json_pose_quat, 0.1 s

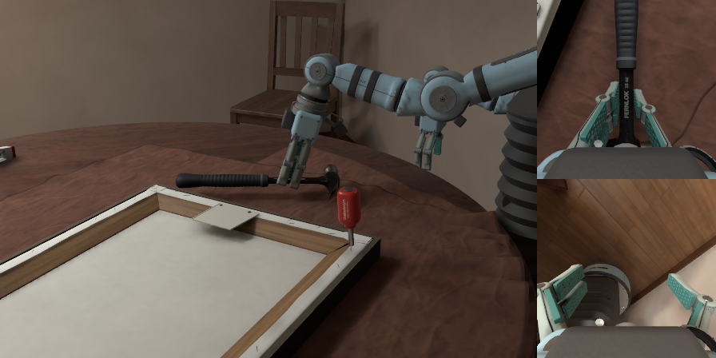R 455 -212 675, 0 0 -100, 0 -100 0, 120. L 590 340 798, 23 17 -96, 50 -87 -3, 22. Camera -2 1397 1283, 48 -79 -38, -86 -52 -1
{"right": {"position": [0.455, -0.212, 0.675], "rotation": [0.001, 1.000, 0.000, -0.001], "gripper": 0.120}, "left": {"position": [0.590, 0.340, 0.798], "rotation": [0.051, -0.956, -0.254, -0.133], "gripper": 0.022}}

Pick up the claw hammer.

{"right": {"position": [0.455, -0.212, 0.676], "rotation": [0.000, 1.000, 0.000, 0.000]}, "left": {"position": [0.579, 0.352, 0.834], "rotation": [0.099, -0.960, -0.226, -0.131], "gripper": 0.001}}
